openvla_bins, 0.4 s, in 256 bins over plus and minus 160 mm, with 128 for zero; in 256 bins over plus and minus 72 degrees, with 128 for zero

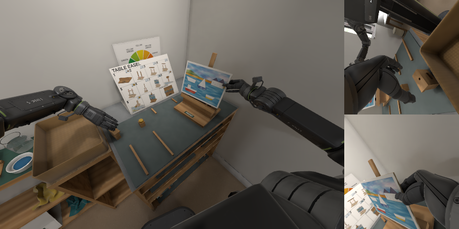R 262 -148 568, -79 -16 59, 55 -60 58, 0, tips 14 34 104, 18 45 105, 3 42 104, -10 38 101, -23 40 92. L -311 49 565, 29 36 89, -79 -44 43, 70, tips 13 2 104, 17 -81 106, 3 -81 105, -11 -81 102, -24 -81 89. Base. Head -20 45. Camera 549, 0 -71 -71

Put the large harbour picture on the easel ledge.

128 128 129 128 128 128 0 128 128 128 128 128 128 128 128 128 128 128 128 128 128 128 128 128 128 128 128 128 222 128 128 128 128 128 128 128 128 128 128 128 128 128 128 128 128 128 128 128 128
